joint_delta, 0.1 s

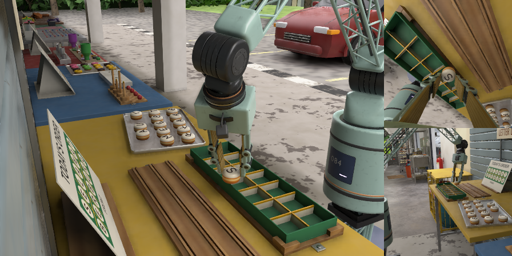R joints -20 43 86 -12 74 -20, 751 189 101, -29 -31 -90, 71 -70 1, 48. Torso joints 24. Camera 1198 912 532, -39 -85 -36, -91 42 -1

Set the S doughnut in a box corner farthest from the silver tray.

R467507483523514522499
